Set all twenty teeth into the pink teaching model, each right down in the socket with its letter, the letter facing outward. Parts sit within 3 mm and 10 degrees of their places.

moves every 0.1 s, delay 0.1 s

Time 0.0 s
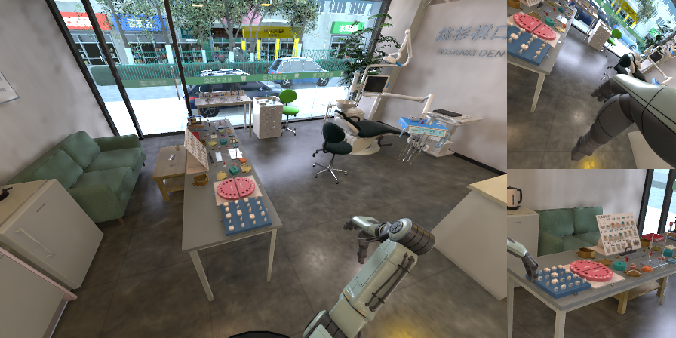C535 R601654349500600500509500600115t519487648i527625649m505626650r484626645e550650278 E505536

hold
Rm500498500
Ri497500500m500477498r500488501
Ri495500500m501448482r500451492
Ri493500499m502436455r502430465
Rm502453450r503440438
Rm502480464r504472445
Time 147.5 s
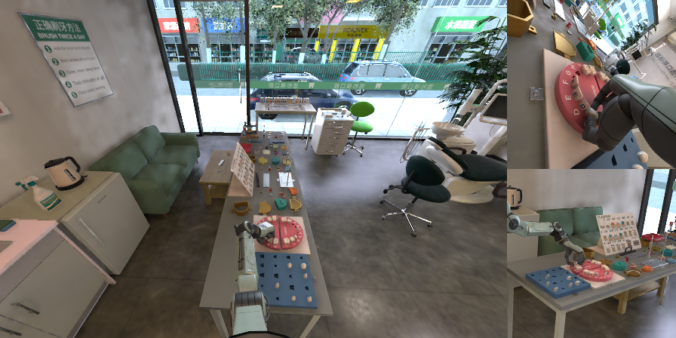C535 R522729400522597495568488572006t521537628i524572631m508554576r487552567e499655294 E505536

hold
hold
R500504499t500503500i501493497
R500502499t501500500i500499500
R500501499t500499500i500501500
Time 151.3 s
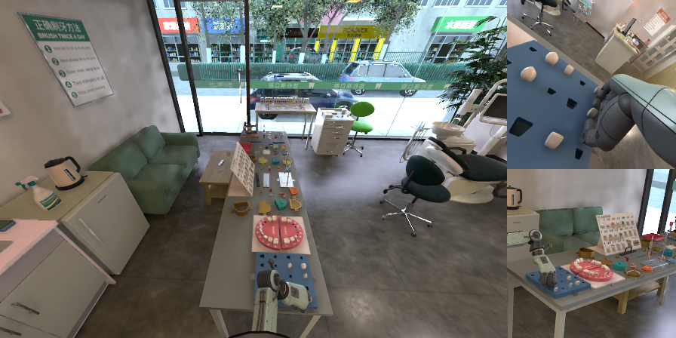C535 R548731324500600500599500490014t522533628i523579630m508553589r487548579e503668239 E505536

Ri500495500
Rt500501500
Rt500502500i500495500
Rt500503500i500495500
Rt500503500i500495500
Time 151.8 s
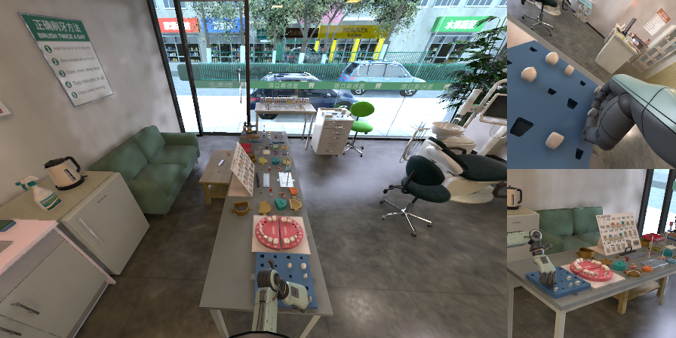C535 R548731324500600500599500490005t522537628i524572630m508553589r487548579e503668239 E505536

Rt500503500i500495500
Rt500503500i500501500
Rt500499500i500499500
Rt500501499i500497499m500500499
Rt501503498i501494497m500500496r500500497
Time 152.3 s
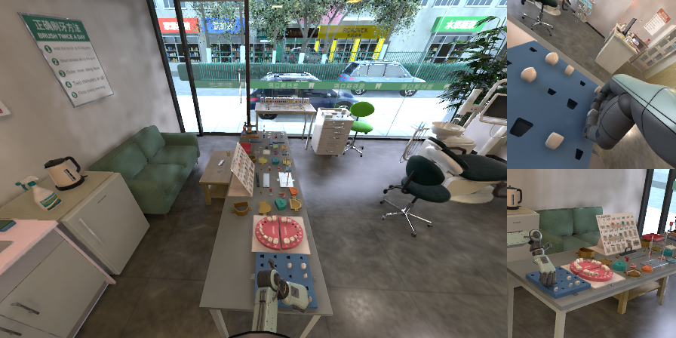C535 R548731324500600500599500490001t522541629i524569631m508553589r487548579e502668239 E505536

Rt501504498r500500496
R500496500t501505498i501495498m500500496
R500491500m500500496r500500497
R500485500m500500496r500500497
R501481500m500500496r500500497
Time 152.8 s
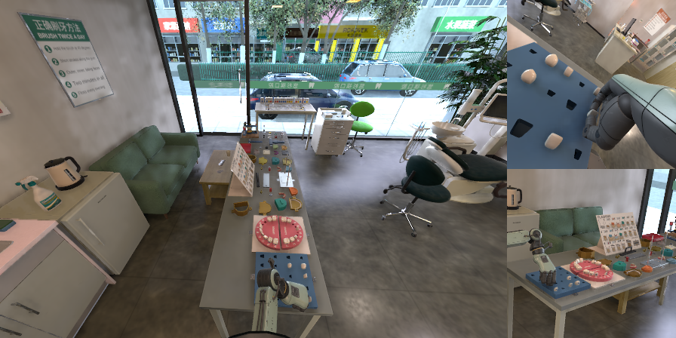C535 R548729324500600500599500490000t522540628i525567630m508553584r487548575e503668238 E505536

R507477503500502501500m500500496r500501497
R515474505500504501500m500500496r500501497
R524473508500506501500
R531473510500508501500m500501497r500501497
R535473511501509501500
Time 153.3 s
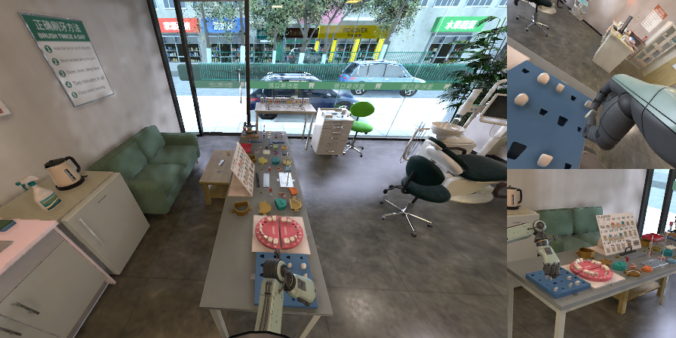C535 R552718326499600500599501486000t522540628i525567630m508553578r487549571e503668244 E505536

R537474512501510502500
R536476511500510502500r500502499
R533479510500509501500
R530482509501508500500
R527484509501507500500
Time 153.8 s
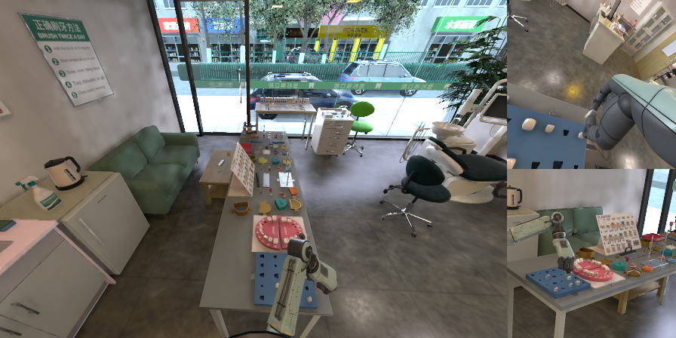C535 R573702332495600502594505467001t522540628i525567630m508554576r487552568e511666262 E505536

R524486507500506500500
R521488507500505500500
R518491506501505500500
R514493504501504500500
R507495502
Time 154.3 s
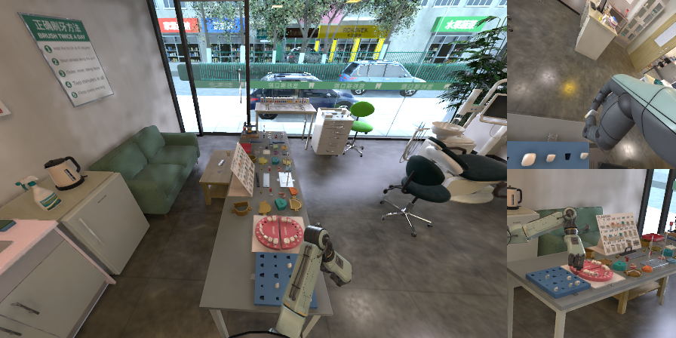C535 R586695337495600504590507456001t522540628i525567630m508554576r487552568e520663272 E505536

hold
R500500500
hold
hold
B501500507
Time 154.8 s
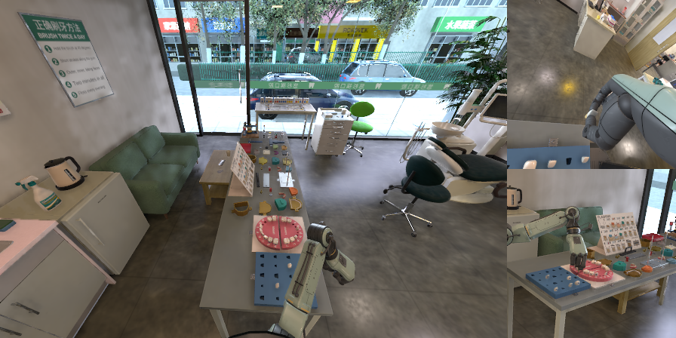C535 R588694337495600505589507455001t522540628i525567630m508554576r487552568e521662274 E505536

B504500518
B506500530
R498500502 B508500541
B510500550
B512501555
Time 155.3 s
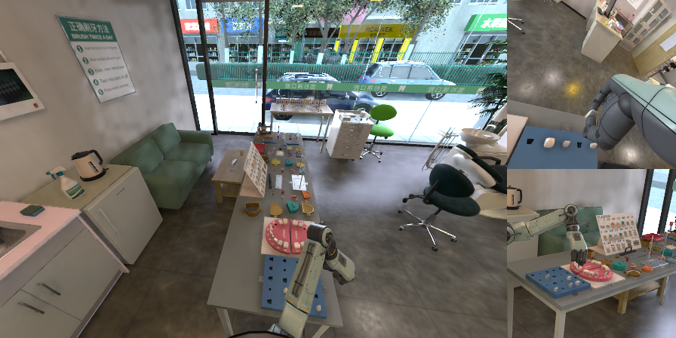C535 R588694337495600505589507455001t522540628i525567630m508554576r487552568e521662274 E505536

B512501558
R499500500 B512501558
R499500500 B512501556
B511501551
B509500543
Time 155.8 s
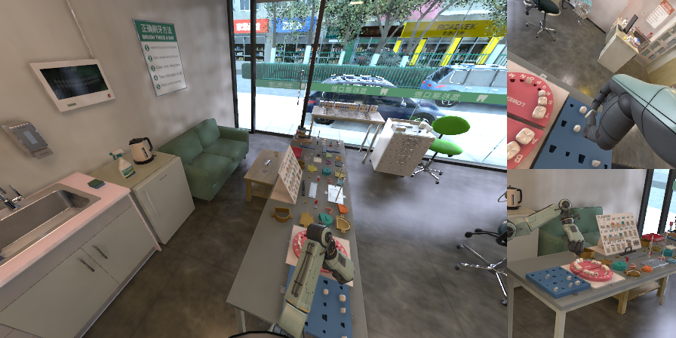C535 R588694338495600505589507455001t522540628i525567630m508554576r487552568e522662273 E505536

R501500499 B507500533
B505500522
B502500510
R501499499
hold
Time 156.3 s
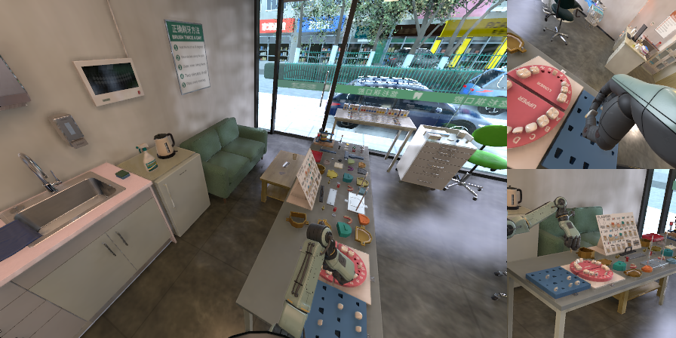C535 R588694337495600505589507455001t522540628i525567630m508554576r487552568e521662274 E505536

hold
R500500500
hold
hold
hold
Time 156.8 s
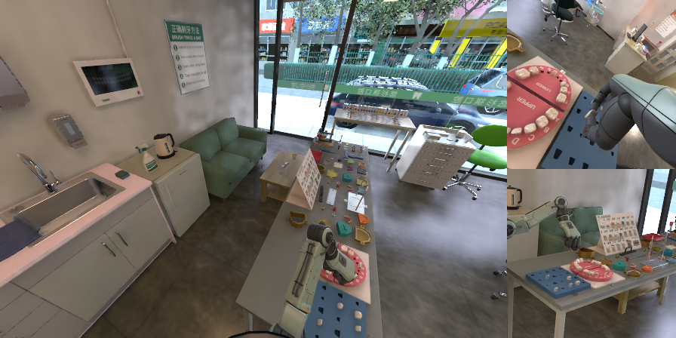C535 R588694337495600505589507455001t522540628i525567630m508554576r487552568e521662274 E505536

R500503500e500504500
R500511500e500511500
R500518500e500518500
R500524500e500521499
R500526500e499521499
R500523500e499520499
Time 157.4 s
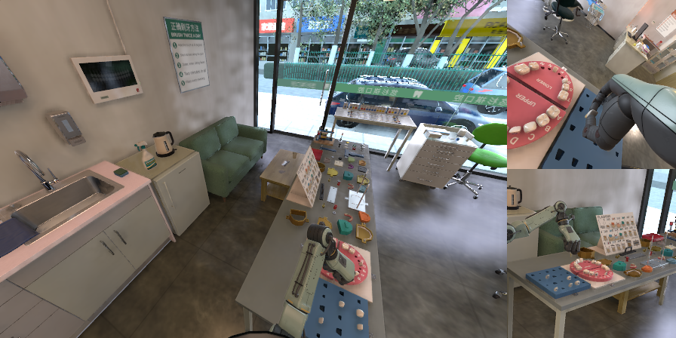C535 R588695337495600505589507455001t522540628i525567630m508554576r487552568e521662274 E505536

R500519500e500519500
R499518500e500519500
R499516500e500519500
R500511500e501518502
hold
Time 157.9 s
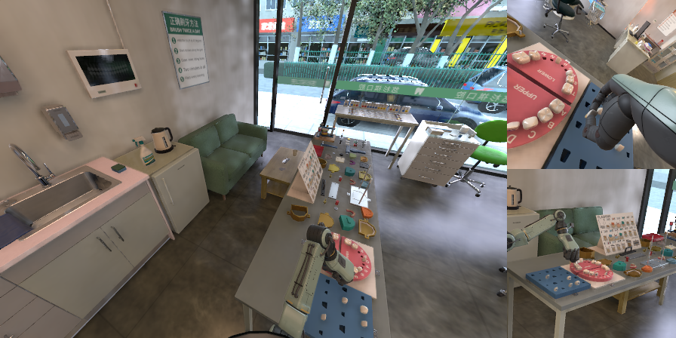C535 R588696337495600505589507455001t522540628i525567630m508554576r487552568e521662274 E505536

hold
hold
hold
hold
E495502
E474510
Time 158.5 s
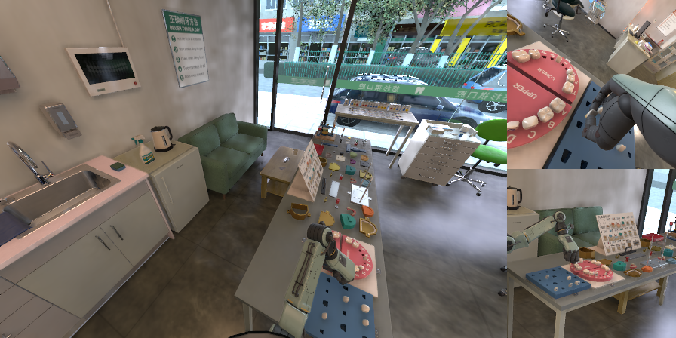C535 R588694337495600505589507455001t522540628i525567630m508554576r487552568e521662274 E505536

E442523
E411536
E390544
E387545
E403539
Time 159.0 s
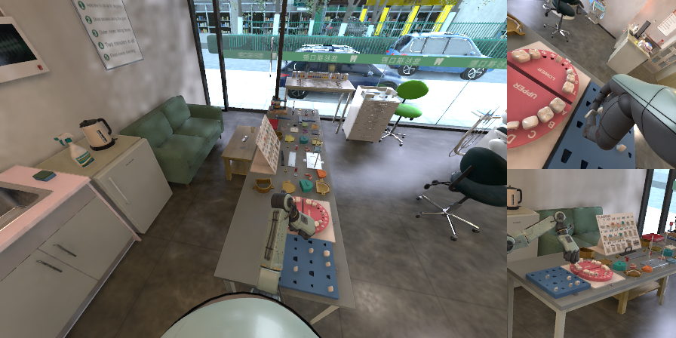C543 R550692361494600503599507486001t522540628i525567630m508554576r487552568e506660279 E486543

E434526
hold
hold
hold
Rt500506497i500496499
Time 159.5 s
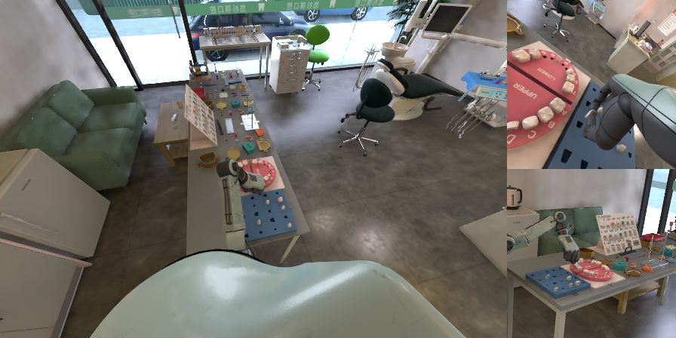C550 R503689372493600500598507520001t522540628i525567630m508554576r487552568e490657280 E466551

hold
hold
R505499507500501500500
R510499515500502501500
R514498523500504501500
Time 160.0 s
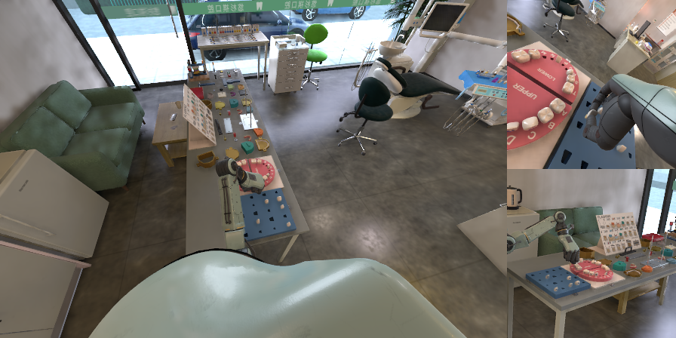C551 R502689372493600500598507521001t522540628i525567631m508554576r487552568e490657281 E465552

R517499528500505501500
R520498534500505501500
R523498538500506501500
R525498540501506501500
R525499540501506501500
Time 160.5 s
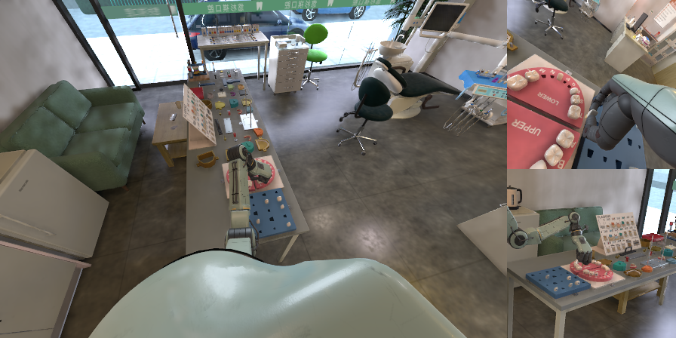C551 R513688390491600500599509511001t522540628i525567631m508554576r487552568e492649298 E465552

R523501537501506501500
R521502533501505501500
R518504529501505500500
R515506525501504500500
R508512516501502500500
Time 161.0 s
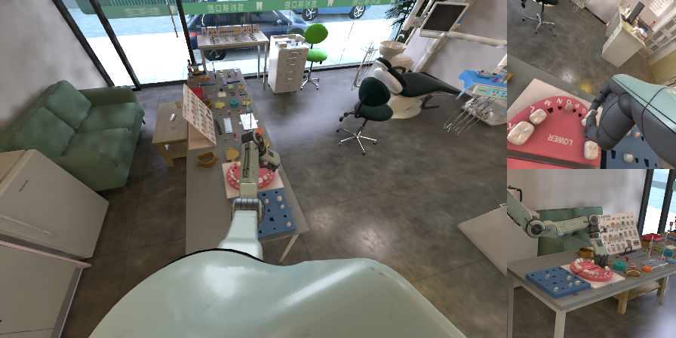C551 R524689408489599501599511502001t522540628i525567631m508554576r487552568e498634318 E465552

R503516507501501500500
R501516501
R500513500
hold
R500502500
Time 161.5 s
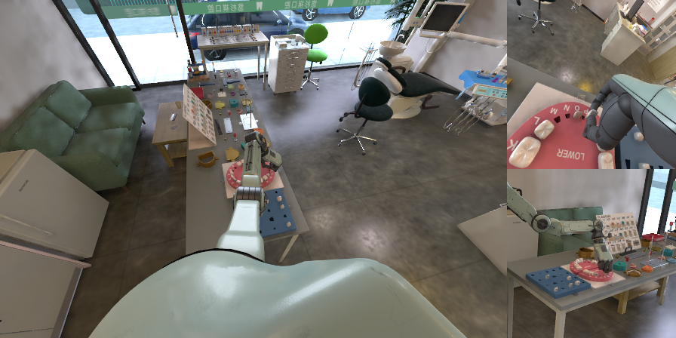C551 R528697414488599502599512499001t522540628i525567631m508554576r487552568e499628323 E465552

hold
hold
R500500500
R500502501
R500506501
R500508500
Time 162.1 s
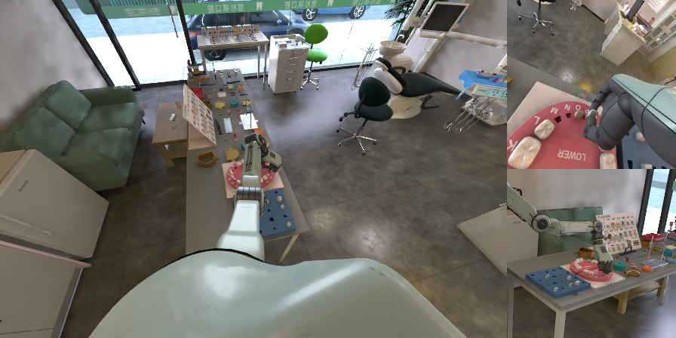C551 R528698414489599503599512499001t522540628i525567631m508554576r487552568e499628323 E465552

R500508500
R500508500
R500509500
R500510500
R500510500
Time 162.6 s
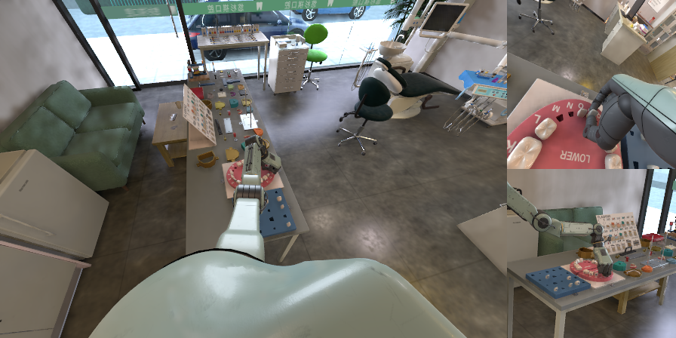C551 R528702414489599503599512499001t522541628i525567631m508554576r487552568e499626324 E465552

R500508500
R499507499
hold
hold
R499504499t501503499i500498500
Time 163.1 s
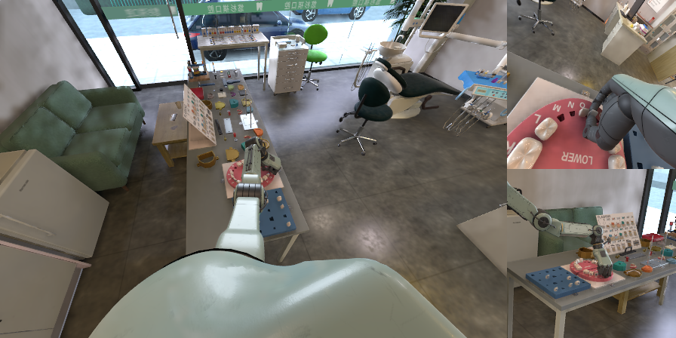C551 R528704415489599503599511499001t522540628i525566630m508554576r487552568e499626325 E465552

R499502499t500501500i500500501
R499501500t500499500i500501500
R499500500
R500496499t500498500i500502500
R499490499
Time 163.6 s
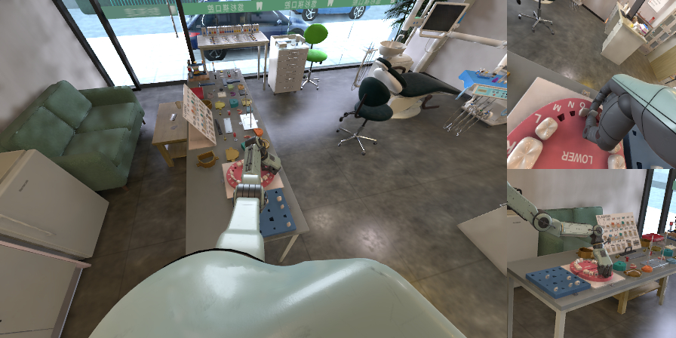C551 R528704414489599503599511499002t522539628i525567630m508554576r487552568e499626324 E465552

R497484500t500495500i499505500m500500501r500500501
R494483500i499508500m500499506r500498505
R490489500t501498500m500498509r500497508
R489497500t501501500m500498509r500497508
R493503501m500500507r500499506
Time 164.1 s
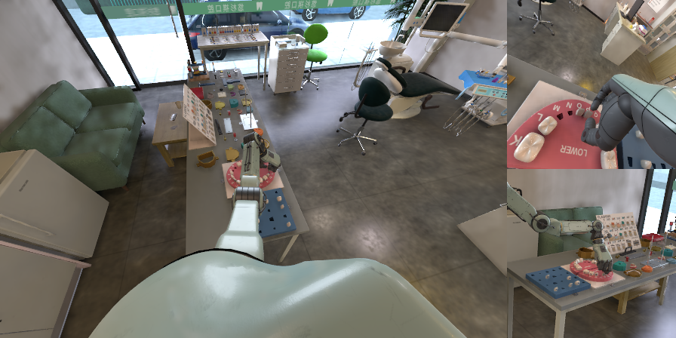C551 R525697414489599503599512499010t522534628i524575630m508552581r487550572e498628323 E465552

R498507500m500501505r500500504
R500508500
R500508500
Ri499502502
hold
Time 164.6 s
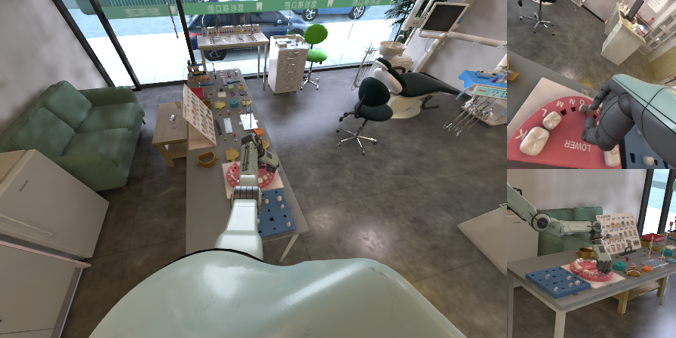C551 R524699415489599503599511499008t522536628i524575628m508553589r487549579e497627324 E465552

Ri499503503
R499506499i499504504
R499505499i499505504
R500497497i499505504
R501489494i499505504
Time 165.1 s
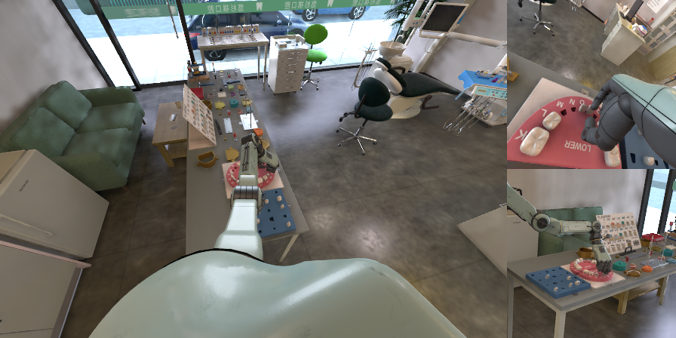C551 R524699415489599503599511499008t522536628i524575629m508553589r487549579e497627324 E465552

R504487486500499500500i499503502
R507488476500498499500i500499499
R509491467499497498500i501498498
R510494463499497498500
R511497459499496498500i500498499
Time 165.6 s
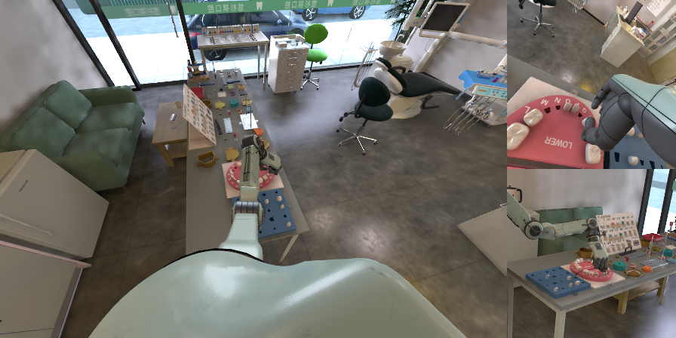C551 R526693404490600503600510502010t523536628i523579632m508553589r487549579e498639312 E465552

R513498454499496497500
R514500451499496497500
R514501450499496497500
R514503452499496497500
R513505456499496498500
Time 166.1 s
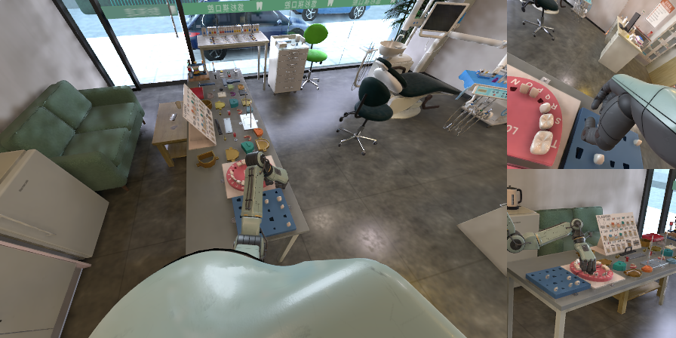C551 R532692382495600502599505509010t523536628i523577631m508553589r487549579e499654288 E465552

R511507460498497498500
R510509464499497498500
R508511470499497498500
R506514477499498498500
R504517485
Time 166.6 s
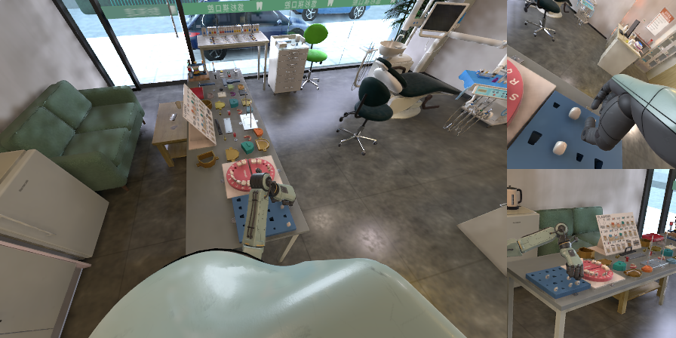C551 R539695359498600501599502516009t523536628i523577631m508553589r487549579e498661267 E465552

R502519493
R501517499
R500514500
R499509500
hold
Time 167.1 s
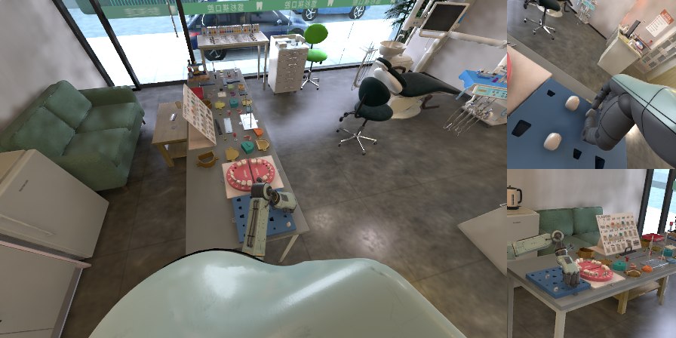C551 R540704354500600500599500517009t523536628i523577631m508553589r487549579e498662261 E465552

R500500500
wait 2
Rt500502501i501497500
Rt500504501i501495500
Rt500504500i501495500
R501500500i500495500
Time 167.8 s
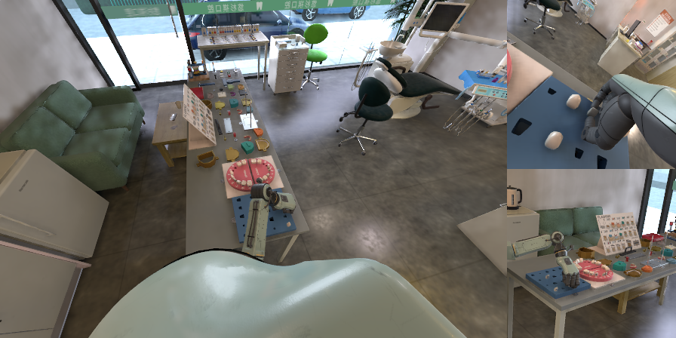C551 R540706354500600500599500517007t523538629i524574631m508553589r487549579e498662261 E465552

Ri500495500
Rt499501500i500495500
Rt499503500i500499500
Rt500500499i500499499
R499500500t501502498i501497498m500500497r500500498
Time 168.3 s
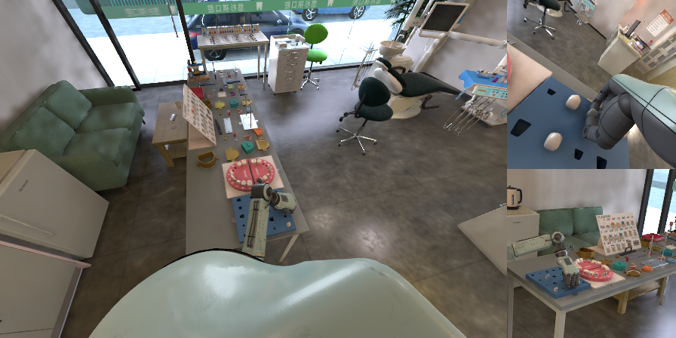C551 R541706354500600500599500517001t522540629i524569631m508553589r487549579e498662261 E465552

Rt501503497i501495497m500499496r500500496
R500498500
R500495500t501505498i501495498m500500496r500500497
R500489500m500500496r500500497
R500484500t500506498m500500496r500500497
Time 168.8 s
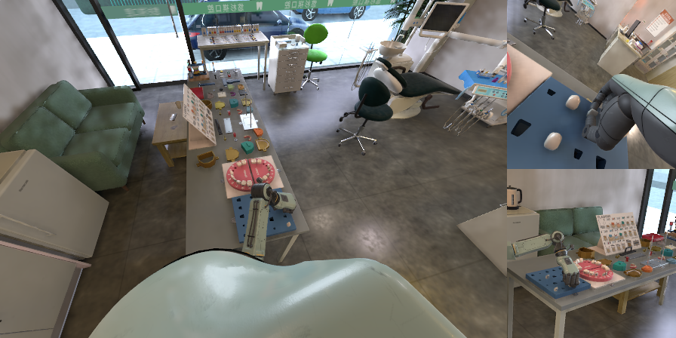C551 R540705354500600500599500517001t523540628i525568630m508552585r487549575e498662261 E465552

R499480504500501500500m500500496r500500497
R497477511500503500500m500500496r500501497
R495478521500505501500
R493482531500508502500m500501497r500501497
R491486539500510503500
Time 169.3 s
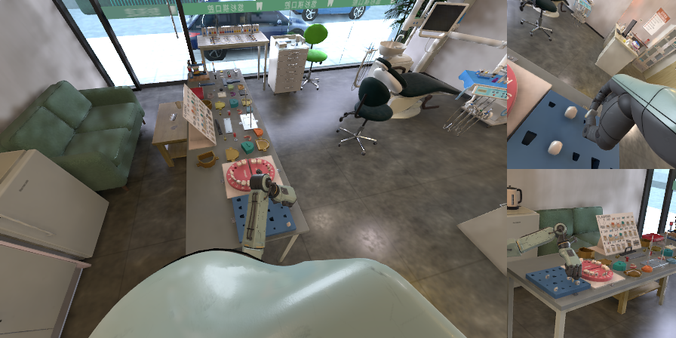C551 R539694359499600500599501512001t523540629i525568630m508552578r487550570e498661269 E465552

R489489544500511503500
R488491546501512503500m500501499r499502498
R488494546501512503500
R489496544501511503500
R490498541501510502500
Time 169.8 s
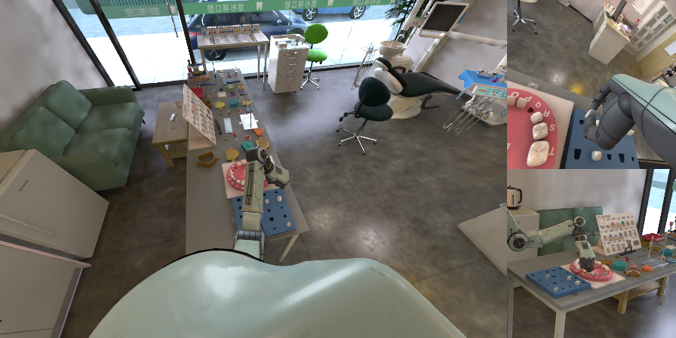C551 R533689383494600502599506490001t523540629i525568630m508554576r486552567e499650297 E465552

R490500538502510502500
R491502534502509502500
R493504529501508502500
R494507525501506502500
R495510519501504501500
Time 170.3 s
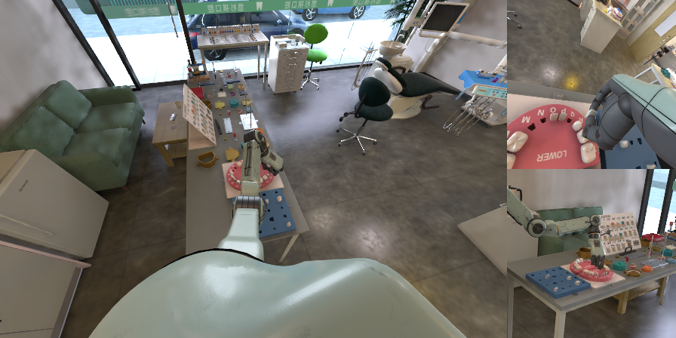C551 R528689403491599505596510472001t523540629i525568630m508554576r486552567e499632319 E465552

R497514509501502501500
R499515502
R500513499501500500500
R500509499
R500505499
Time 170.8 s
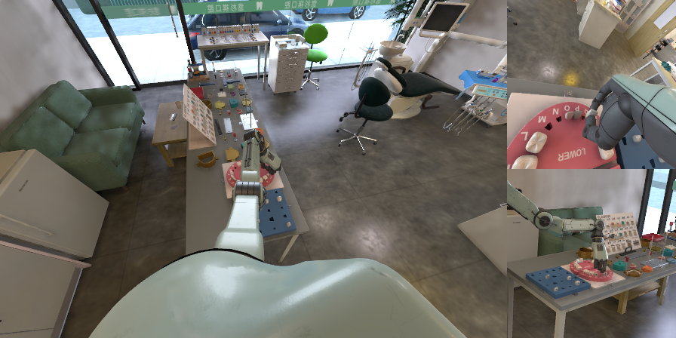C551 R527696409490599506594512468001t523540629i525568630m508554576r486552567e499625326 E465552

hold
hold
R500497502500502501500
R499495503500503502500
R499498502
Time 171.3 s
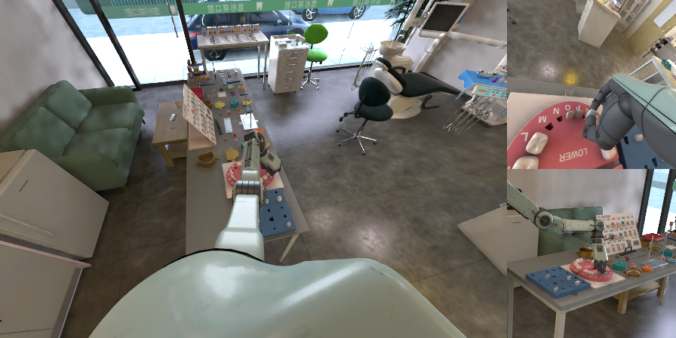C551 R527697409489599507593513467001t523540629i525568630m508554576r486552567e499624326 E465552

R500504500t501506497i500496499
R500505500
R500504500
hold
hold
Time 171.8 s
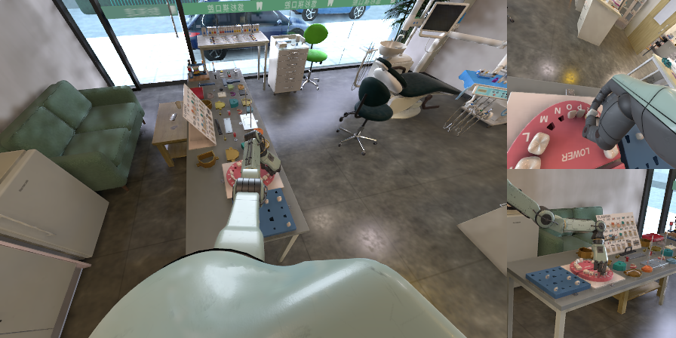C551 R526698409488599506593513466001t523540629i524568631m508554576r486552567e499622328 E465552

hold
R500501500
R500502500
R500505500
R500507499
R500508500
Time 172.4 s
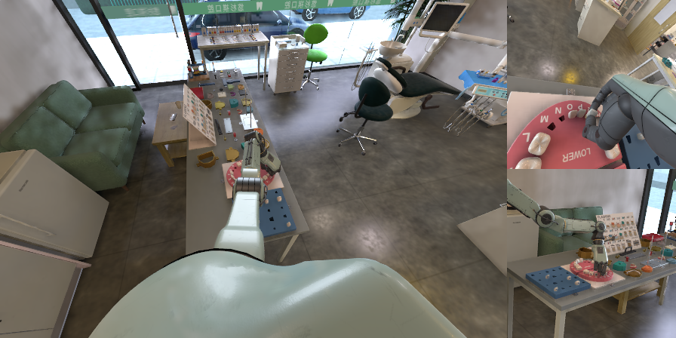C551 R526700410488599506593513466001t523540629i524568631m508554576r486552567e499621328 E465552

R500509500
R499509500
R499510500
hold
hold
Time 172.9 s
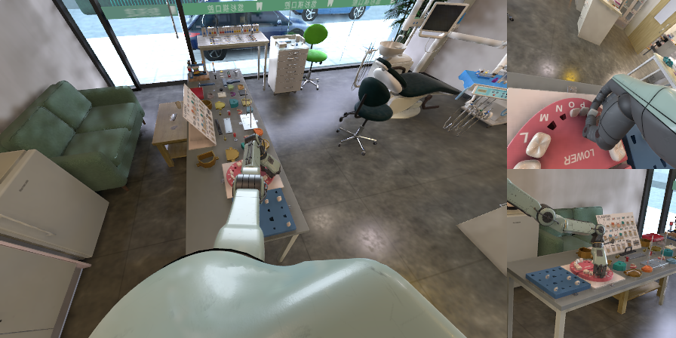C551 R527703410488599506593513466001t523541628i525568630m508554576r486552567e499619330 E465552

Rt501504498i500498499
Rt500501500i500499500
R499501501t500499500i500501500
R499500501
R499496500t500498500i500501500
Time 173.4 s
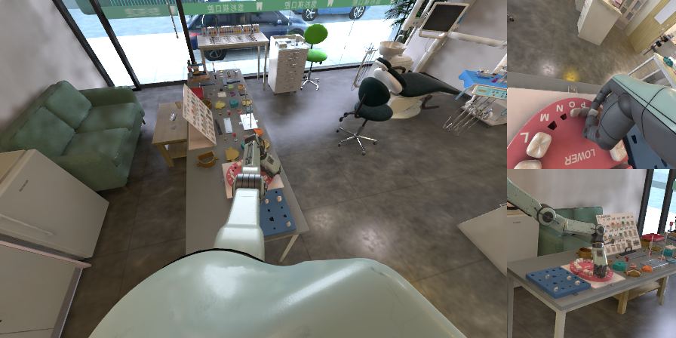C551 R527704410488599507593513466002t522540628i524569630m508554576r486552567e499619330 E465552

R499491500i500501500
R497486501t500496500i500503500
R495483501t500495500i499508499m500499504r500498504
R493489501t500496500i499508499m500500507r500499506
R491497502t500499500i499505500m500500507r500499506
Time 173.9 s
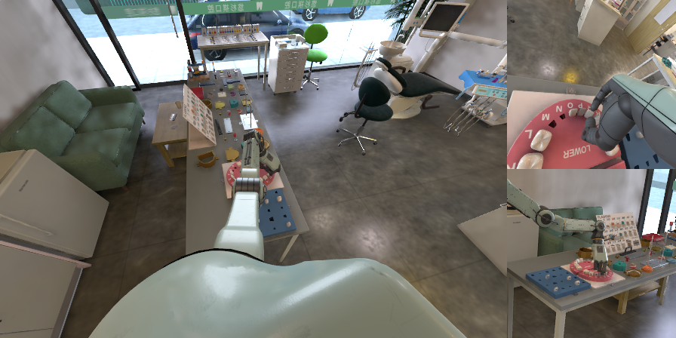C551 R525698410488599507593513466009t522535628i524575630m508553578r486551569e498622328 E465552

R494503502t500501501m500500507r501499507
R498506500i500499501m500499506
R500507500m500499505r500498505
R500508500r500499503
R499508500
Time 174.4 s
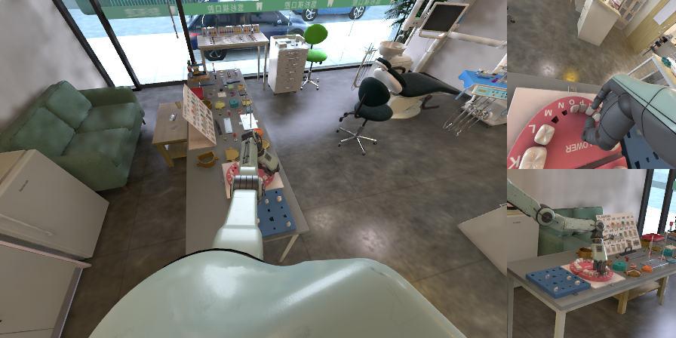C551 R523699411489599507593513466010t522536629i524577629m508553588r486549578e497620330 E465552

hold
Ri499502503m499500501
Ri499503504
hold
R499505498i499504505
